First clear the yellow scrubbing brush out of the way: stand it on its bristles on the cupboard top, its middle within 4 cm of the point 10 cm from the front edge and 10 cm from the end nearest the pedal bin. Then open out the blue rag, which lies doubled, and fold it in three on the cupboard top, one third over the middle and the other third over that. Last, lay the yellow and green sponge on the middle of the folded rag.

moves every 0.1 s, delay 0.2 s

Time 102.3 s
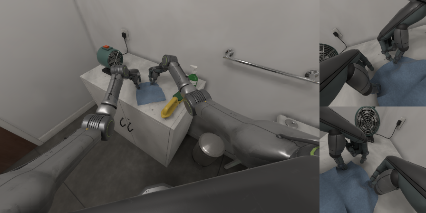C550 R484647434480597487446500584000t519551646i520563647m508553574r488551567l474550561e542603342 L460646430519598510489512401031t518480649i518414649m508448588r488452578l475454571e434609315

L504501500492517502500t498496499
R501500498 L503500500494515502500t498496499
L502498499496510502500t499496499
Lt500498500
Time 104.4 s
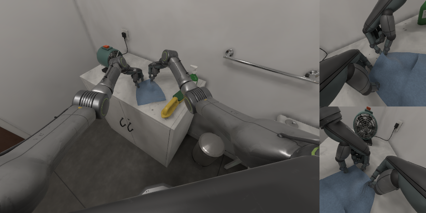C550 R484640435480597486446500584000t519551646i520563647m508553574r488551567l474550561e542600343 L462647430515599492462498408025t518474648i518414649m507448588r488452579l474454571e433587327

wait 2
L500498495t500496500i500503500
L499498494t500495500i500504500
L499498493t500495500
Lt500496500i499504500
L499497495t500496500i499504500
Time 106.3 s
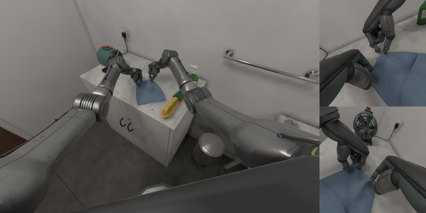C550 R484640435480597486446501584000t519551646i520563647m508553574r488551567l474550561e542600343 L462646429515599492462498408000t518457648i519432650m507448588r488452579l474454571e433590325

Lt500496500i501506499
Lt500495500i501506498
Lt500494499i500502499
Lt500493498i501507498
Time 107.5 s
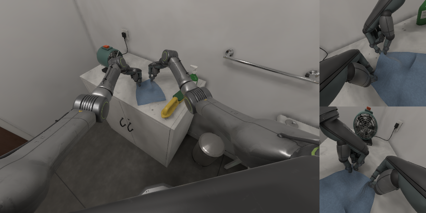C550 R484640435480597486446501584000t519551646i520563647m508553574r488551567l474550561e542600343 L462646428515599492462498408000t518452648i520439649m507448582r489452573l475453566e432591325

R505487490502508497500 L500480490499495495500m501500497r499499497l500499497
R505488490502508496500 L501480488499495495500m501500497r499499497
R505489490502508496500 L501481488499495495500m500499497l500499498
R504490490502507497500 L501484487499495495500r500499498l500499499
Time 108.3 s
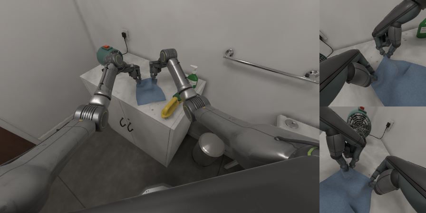C550 R486634430484599494459499591000t519551646i520563647m508553574r488551567l474550561e542609338 L463636423526596493472501404000t518452648i520439649m507447575r488450567l474451561e430601320

hold
hold
R502492488501502500500 L502492489501498499500
R503486478503503500500 L505485480502496498500
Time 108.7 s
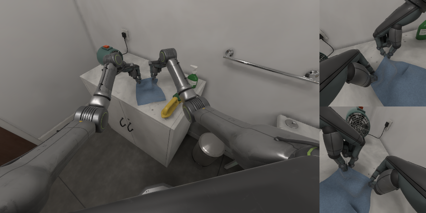C550 R487634430485599494461500592000t519551646i520563647m508553574r488551567l474550561e541609337 L463634422527596493472500404000t518452648i520439649m507447575r488449566l474450560e430602319

R505482468504505500500 L507481469503495498500
R507481463504505500500 L508480464504495498500
R508485460504505501500 L508485461504495498500
R509491459504505500500 L509491461503496497500
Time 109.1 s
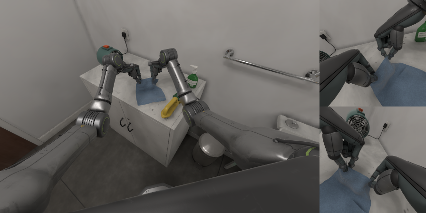C550 R488631425485599497464497593000t519551646i520563647m508553574r488551567l474550561e542614333 L464631418528596496476503403000t518452648i520439649m507447575r488449566l474450560e431608315

R508497458503504500500 L509498460502499497500
R509502459503503499500 L509503460502501498500
R508508459503502499500 L509509460502503498500
R509513460503502499500 L508513462502504498500
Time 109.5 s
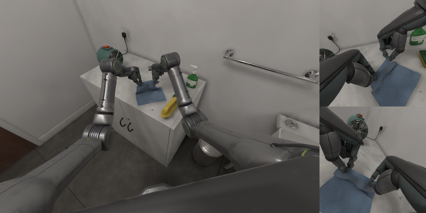C550 R491627412485599503470492595000t519551646i520563647m508553574r488551567l474550561e540624324 L467627406531595502481508402000t518452648i520439649m507447575r488449566l474450560e434620306

R508518462503503499500 L508517464502504497500
R507520465503503499500 L507520466502504497500
R506520471 L506520472502503498500
R505518477502501499500 L504517478502503499500
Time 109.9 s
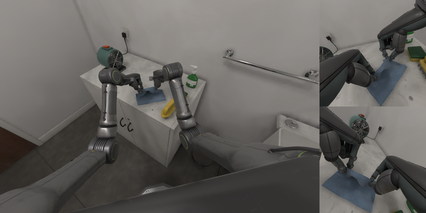C550 R493631400486599508472488595000t519551646i520563647m508553574r488551567l474550561e537634311 L470631393533594503478511403000t518452648i520439649m507447575r488449566l474450560e439630296

R503512486501501500500 L503511487
R502506493
L501501498500500499500
hold
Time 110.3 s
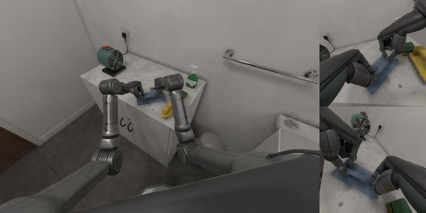C550 R495637392486598511474486596000t519551646i520563647m508553574r488551567l474550561e534640300 L472637386535594505475514404000t518452648i520439649m507447575r488449566l474450560e443636288

hold
hold
L500499498
hold
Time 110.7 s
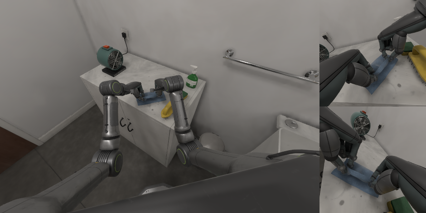C550 R495638391486598511475486596000t519551646i520563647m508553574r488551567l474550561e534641299 L472638385535593504475514404000t518452648i520439649m507447575r488449566l474450560e443636287

R500499500
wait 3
R498500504502499501500 L498499504502498499500
R497501508503499501500 L496500508503496499500
R496503511504498502500 L495502512504494498500
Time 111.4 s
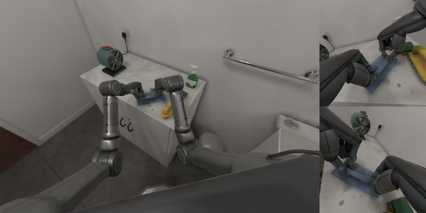C550 R495638392486598511475486596000t519551646i520563647m508553574r488551567l474550561e534641299 L472638385535593504475514404000t518452648i520439649m507447575r488449566l474450560e443636287

R496503512505498502500 L495504512505494497500
R497506511505498503500 L495506511505494497500
R498507509505498503500 L496508508504494498500
R499505505 L497506505503495499500
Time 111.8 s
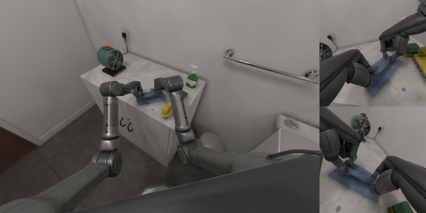C550 R494639395485598514473482595000t519551646i520563647m508553574r488551567l474550561e535641300 L471639389537592510480518404000t518452648i520440649m507447575r488449566l474450560e442637286

hold
hold
R500500499
hold
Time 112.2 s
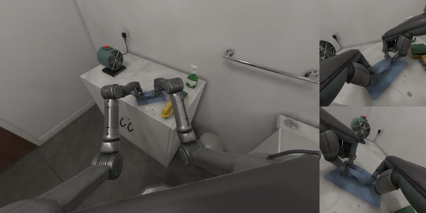C550 R493641398482597518472478593000t519551646i520563647m508553574r488551567l474550561e537642299 L470641392538591515486522403000t518452648i520440649m507447575r488449566l474450560e443638284

hold
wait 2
L500499501
hold
hold
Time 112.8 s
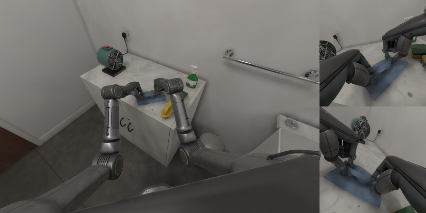C550 R493641398482597518472478593000t519551646i520563647m508553574r488551567l474550561e537642299 L470641392538591516486522403000t518452648i520440649m507447575r488449566l474450560e443638284

hold
L500499499
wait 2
R498491504 L499491503500499500500
R497483509500500501500 L498483508500498500500
R496476515499500502500 L497476514500497501500
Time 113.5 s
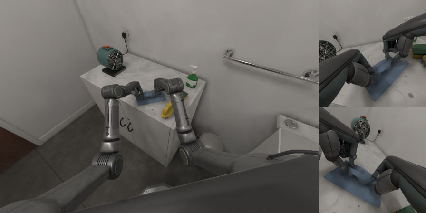C550 R493641398482597518472478593000t519551646i520563647m508553574r488551567l474550561e537642299 L470641393538591516486522403000t518452648i520440649m507447575r488449566l474450560e443638285

R495474518 L496475517500497501500
R495474520499500502500 L496474519500496502500
R495476521 L495475520500496502500
R494478523499500502500 L494478522500496502500
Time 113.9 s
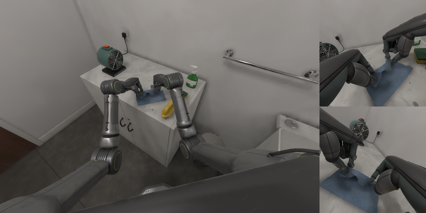C550 R492635403480597517472478593000t519551646i520563647m508553574r488551567l474550561e538638306 L469635397537592516489522403000t519452648i520440649m507447575r488449566l474450560e441635290

R494480525499500502500 L494481524500496501500
R493485527499500502500 L494485526500496501500
R494489528500500502500 L494489527500496501500
R494492524500500502500 L494493524
